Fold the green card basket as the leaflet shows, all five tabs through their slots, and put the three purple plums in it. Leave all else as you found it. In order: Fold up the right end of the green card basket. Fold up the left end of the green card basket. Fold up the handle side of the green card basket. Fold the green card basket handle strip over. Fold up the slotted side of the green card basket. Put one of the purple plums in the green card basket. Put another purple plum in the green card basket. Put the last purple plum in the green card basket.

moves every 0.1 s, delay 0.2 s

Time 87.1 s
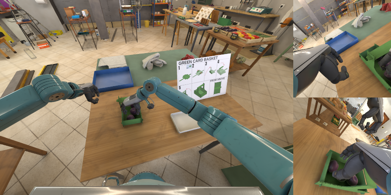C547 R479616330496600492401496510055t515512624i522581625m504582626e563579294 L436597338527596506520500402007t517469607i518437608m506456575e375562262 E500548

R509468460
R509467459
R509467459
R509467459
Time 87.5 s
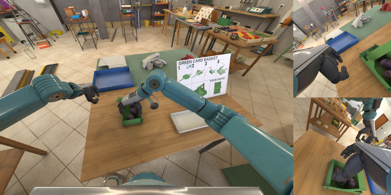C547 R482601317496600492401496510069t515505624i522589625m504589626e569577295 L436597338527596506520500402007t517469607i518437608m506456575e375562262 E500548

R509468459
R508470461
R505481475
R502493490
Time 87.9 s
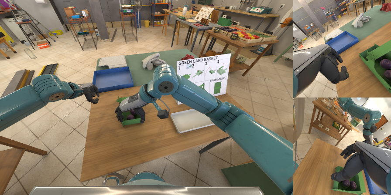C547 R485587300495600492401496510070t515504624i522589625m504589626e574575295 L436597338527596506520500402007t517469607i518437608m506456575e375562262 E500548

R500499499
hold
hold
hold
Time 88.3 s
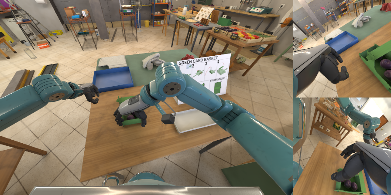C547 R486584296496600492401497510070t515504624i522589625m504589626e574573296 L436597338527596506520500402007t517469607i518437608m506456575e375562261 E500548

hold
hold
hold
hold
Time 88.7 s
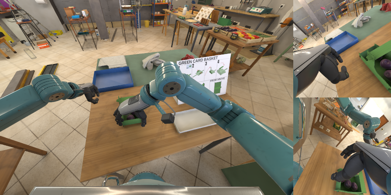C547 R486584296496600492401497510070t515504624i522589625m504589626e574573296 L436597338527596506520500402007t517469607i518437608m506456575e375562262 E500548

hold
hold
hold
hold
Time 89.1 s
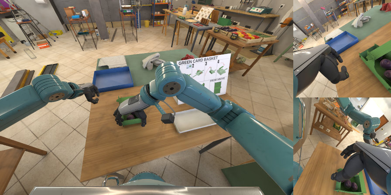C547 R486584296496600492401497510070t515504624i522589625m504589626e574573296 L436597338527596506520500402007t517469607i518437608m506456575e375562262 E500548

done
